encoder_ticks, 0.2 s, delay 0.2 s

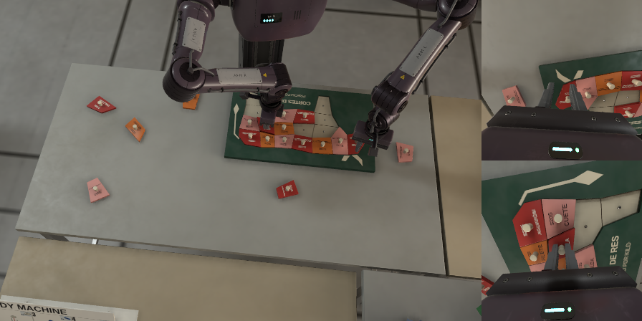R joints 88 20 -115 120 -69 -13 117, 295 -56 34, -3 -2 -100, -95 32 2, 12. L joints 106 43 -127 103 -62 6 -62, 471 229 84, 0 0 -100, -48 -88 0, 30. Torso joints 743. Base. Camera 1060 -283 1345, -44 8 -90, 16 99 1
3045,2272,740,3411,1259,1900,3375,12,3255,2541,607,3214,1338,2117,1343,30,743,0,0,2048

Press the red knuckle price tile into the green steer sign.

3043,2277,737,3407,1265,1895,3365,0,3255,2541,607,3214,1338,2117,1342,30,743,0,0,2048
